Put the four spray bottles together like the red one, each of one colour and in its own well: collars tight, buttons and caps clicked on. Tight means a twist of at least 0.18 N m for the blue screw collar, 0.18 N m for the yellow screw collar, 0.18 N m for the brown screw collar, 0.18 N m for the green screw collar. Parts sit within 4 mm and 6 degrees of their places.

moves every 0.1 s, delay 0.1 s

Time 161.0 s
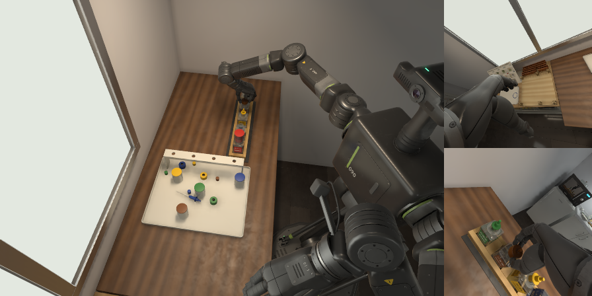C553 R521759526500600500596500527028t514524624i524567626m507568626r491542557l478540552e567682503 L520650285501600500596500529096t515512623i521394624m504394625r487393622l472396602e587656256

R501498499500452500500t500494500i500508500m500507500r499499502l501500502
R501498499500443501500t501494500i500508500m500507500l501498503e541505513 Le499500500
R502499499500442500500r499499506l500499505
R501500499500441500500
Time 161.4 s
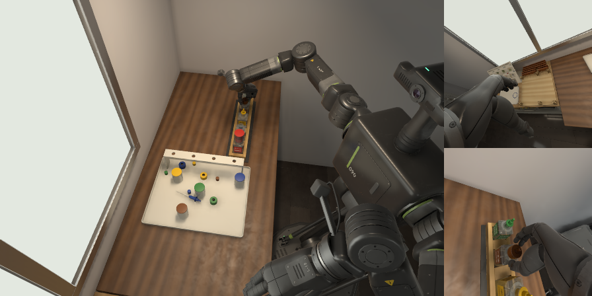C553 R521758526500600499552501585042t515518624i524575626m507575626r490540561l479538555e582683508 L520650284500600500596500529096t515512623i521394624m504394625r487393622l472396602e586656256

R501499500501442500500i499501500r500500504l500500502
R501498499500442501500r500500502l501500502e555504503
R501499499500442501500r500500502
R501499499500442501500
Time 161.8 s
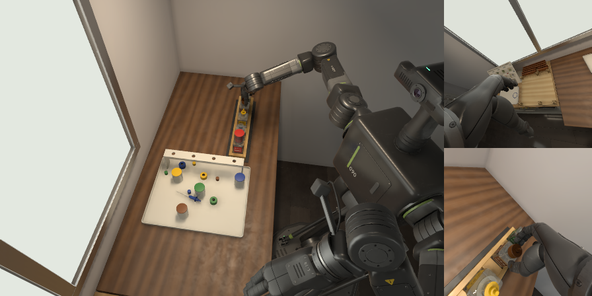C553 R521759526500600500472501596043t515517624i523576626m507576626r490540565l479538559e603684509 L520650285500600500596500529096t515512623i521394624m504394625r487393622l472396602e586656256

R501499500500443501500t500504500i500496500m500495500r500500501e541493497
R501498500500450501500t500505500i500495500m500494500
R500498500500457501500t500505500i500495500m500494500
R499498500500465501500t500505500i500495500m500494500
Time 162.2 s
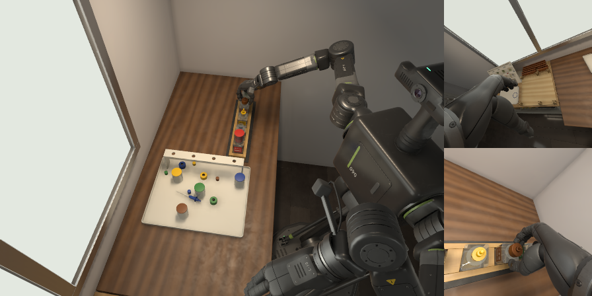C553 R522759525501600500415501553034t515522624i523572626m507570626r490540566l479539559e615679508 L521650285500600500596500529096t515512623i521394624m504394625r487393622l472396602e586657256

R499498501500480501500t500504500i500494500m500494500e495478500
R499498501t500504500i500494500m500494500
Rt500505500i500494500m500494500
Rt500503499i500498499m500498499
